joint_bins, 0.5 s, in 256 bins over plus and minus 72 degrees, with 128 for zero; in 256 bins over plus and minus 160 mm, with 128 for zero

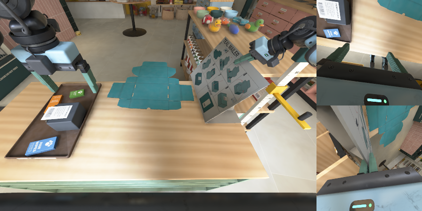R joints 123 50 -95 58 -61 59 9, 711 -378 238, 47 45 -76, -1 86 50, 3. L joints 130 51 -79 111 -77 106 -118, 458 247 305, 2 1 -100, -1 -100 -1, 110. Torso joints 390. Base. Head 0 50. Camera 197 0 538, 64 0 -77, 0 -100 0

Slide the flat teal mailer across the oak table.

128 128 128 128 128 128 128 55 128 128 128 128 128 128 128 86 128 128 128 128 128 128
